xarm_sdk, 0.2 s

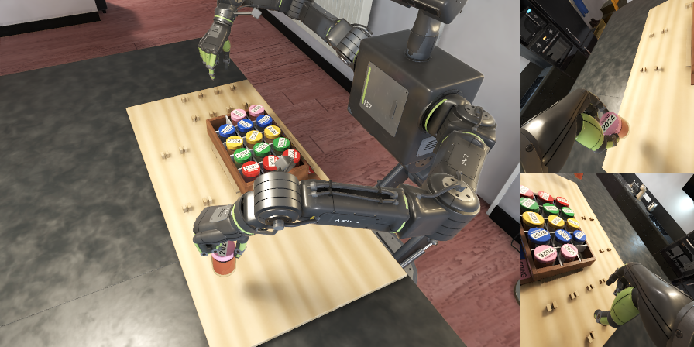R 426 -386 148, 0 0 -100, 81 58 0, 35, tips 15 12 124, 15 81 125, 6 44 74, -10 40 66, -21 39 60. L 640 251 160, 1 0 -100, -72 70 -1, 25, tips 15 -18 124, 14 -73 125, 7 -44 67, -10 -40 59, -21 -39 54. Base. Camera 741 654 759, -29 -65 -70, -92 40 0
right.set_servo_cartesian([425.7, -386.4, 148.5, -180.0, 0.0, 125.6])
right.set_gripper_position(312)
right.move_thumb(15.0, 12.4, 124.3)
right.move_index(15.3, 81.4, 125.3)
right.move_middle(6.4, 43.9, 74.0)
right.move_ring(-10.2, 39.9, 66.1)
right.move_little(-21.2, 39.4, 59.5)
left.set_servo_cartesian([640.2, 251.2, 160.2, -179.6, 0.2, -134.2])
left.set_gripper_position(224)
left.move_thumb(14.7, -17.9, 124.3)
left.move_index(14.4, -72.8, 124.9)
left.move_middle(6.6, -43.6, 67.0)
left.move_ring(-9.6, -40.2, 59.4)
left.move_little(-20.9, -39.3, 53.8)
base.move(0.0, 0.0, 0.0)

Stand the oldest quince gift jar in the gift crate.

right.set_servo_cartesian([425.4, -386.5, 147.4, -179.9, -0.1, 125.6])
right.move_thumb(15.1, 11.8, 124.3)
right.move_middle(6.4, 43.8, 73.3)
right.move_ring(-10.4, 40.6, 65.4)
right.move_little(-20.8, 39.4, 59.6)
left.set_servo_cartesian([627.1, 210.0, 175.1, -179.7, 0.2, -134.3])
left.set_gripper_position(92)
left.move_thumb(15.9, -35.6, 121.1)
left.move_index(16.5, -56.7, 121.4)
left.move_middle(6.6, -43.6, 64.0)
left.move_ring(-9.7, -40.4, 58.0)
left.move_little(-20.9, -40.4, 51.8)
base.move(-0.1, 0.1, 0.0)
